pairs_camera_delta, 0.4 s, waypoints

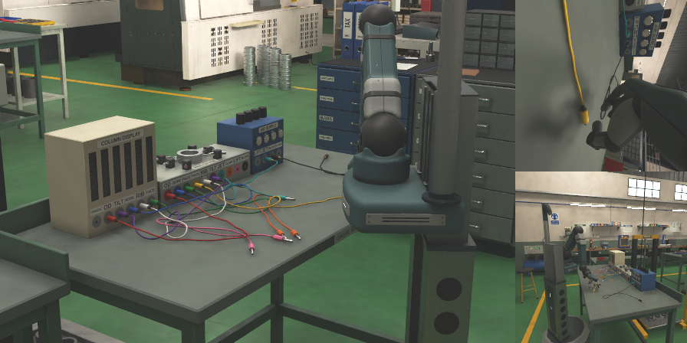R 349 31 2497, 53 56 64, -65 -22 73, 13, tips 17 27 106, 17 67 108, 6 43 74. Base. Camera 767, 0 -96 -28

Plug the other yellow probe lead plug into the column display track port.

position x=+2 y=+32 z=+5 rotation rx=-0.1 ry=+0.1 rz=+0.1 grip=-1 thumb thumb_x=+0 thumb_y=+0 thumb_z=+0 index index_x=+0 index_y=+0 index_z=+0 middle middle_x=+0 middle_y=+0 middle_z=-1 | base forward=+0 left=+0 turn_left=+0.0
